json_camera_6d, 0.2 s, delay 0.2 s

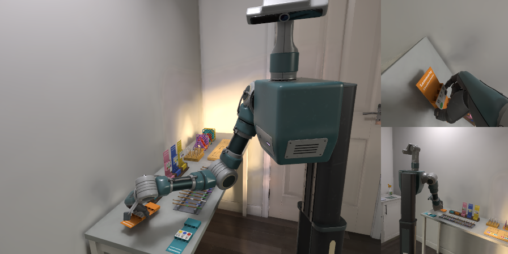R -204 350 967, 22 75 62, -86 -15 48, 34, tips 15 13 125, 15 80 126, 7 44 67, -10 41 60, -21 40 54. Base. Camera 625, -5 -96 -26
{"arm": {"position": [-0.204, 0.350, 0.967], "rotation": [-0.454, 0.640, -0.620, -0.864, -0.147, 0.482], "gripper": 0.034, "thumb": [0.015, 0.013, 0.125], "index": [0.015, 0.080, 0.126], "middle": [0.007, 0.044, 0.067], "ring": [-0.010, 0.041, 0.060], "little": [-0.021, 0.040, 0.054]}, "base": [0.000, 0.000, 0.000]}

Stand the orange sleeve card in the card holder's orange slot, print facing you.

{"arm": {"position": [-0.191, 0.286, 1.001], "rotation": [-0.785, 0.222, -0.578, -0.611, -0.428, 0.666], "gripper": 0.019, "thumb": [0.016, 0.019, 0.124], "index": [0.015, 0.074, 0.125], "middle": [0.007, 0.044, 0.066], "ring": [-0.010, 0.042, 0.059], "little": [-0.021, 0.041, 0.053]}, "base": [0.000, 0.000, 0.000]}
